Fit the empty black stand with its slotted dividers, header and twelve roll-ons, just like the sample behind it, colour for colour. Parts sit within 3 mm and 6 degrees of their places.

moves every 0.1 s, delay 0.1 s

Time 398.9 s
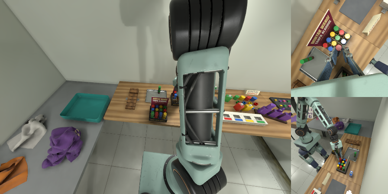C549 R564637376525594522568499427021e521511301

R500512500
R500514500
R500515499
R499513500
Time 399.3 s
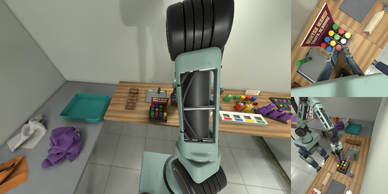C549 R564643376525594522568499427021e521514305

R500511500
R500508500
R500504499
R499502499
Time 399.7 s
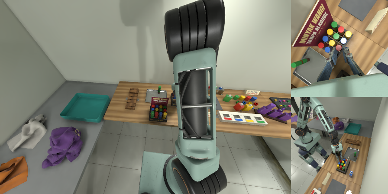C549 R564646376525594522568499427021e521515307

hold
hold
R499502500499500500510
R499502500499500500505
hold
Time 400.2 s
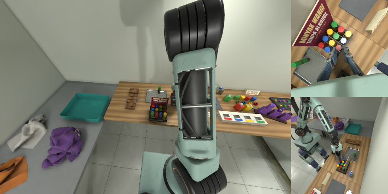C549 R564647375526594522568499427024e520515307

hold
R499496499
R497490498
R495484497
